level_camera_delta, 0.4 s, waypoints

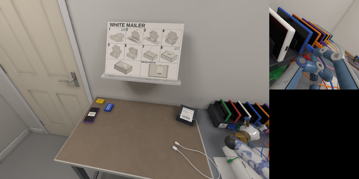R 754 612 453, 91 0 41, 41 0 -91, 12, tips 0 28 99, 7 3 144, -6 3 144. Base. Camera 720, 0 60 80, 100 0 0

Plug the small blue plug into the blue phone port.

R499500506500500500488t500500502i492497496m508496495 B500500500
